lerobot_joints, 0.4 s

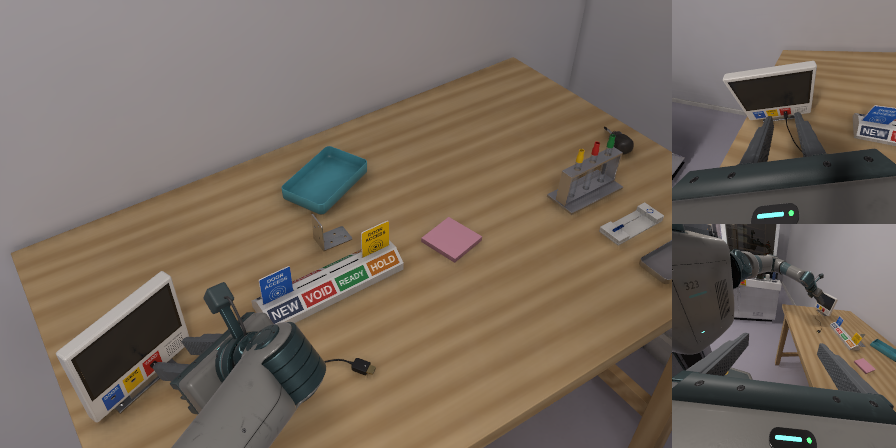R joints 42 42 -1 133 -55 84 -19, 376 -144 1094, -12 92 -36, 99 15 5, 128. L joints 38 89 -41 128 -145 82 86, 543 624 940, 59 54 -60, 68 -73 0, 40. Torso joints 599. Base. Camera -47 472 1692, 73 -9 -68, -16 -99 -5
{"right_j1.pos": 41.8, "right_j2.pos": 42.4, "right_j3.pos": -1.4, "right_j4.pos": 133.4, "right_j5.pos": -55.2, "right_j6.pos": 84.0, "right_j7.pos": -18.9, "right_grip.pos": 100, "left_j1.pos": 37.8, "left_j2.pos": 89.4, "left_j3.pos": -40.6, "left_j4.pos": 128.2, "left_j5.pos": -145.2, "left_j6.pos": 81.9, "left_j7.pos": 86.5, "left_grip.pos": 31, "t1.pos": 599.4, "forward.pos": 0.0, "left.pos": 0.0, "turn_left.pos": 0.0}

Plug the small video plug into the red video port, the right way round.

{"done": true}
